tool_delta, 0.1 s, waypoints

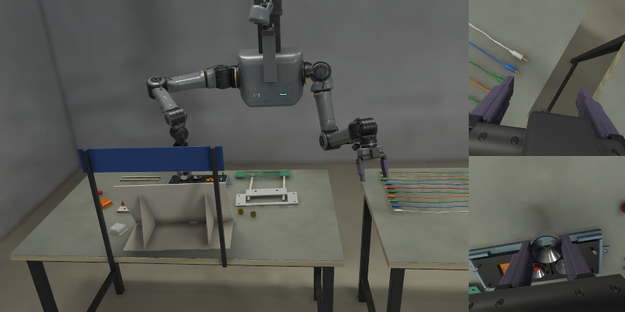R -302 856 1769, 0 100 0, -99 0 12, 42. L 519 808 1524, 10 91 -41, -97 0 -23, 94. Base. Camera 958, -3 40 91, 100 7 0

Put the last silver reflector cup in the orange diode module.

R430418510501499500492 L501500499500499501500
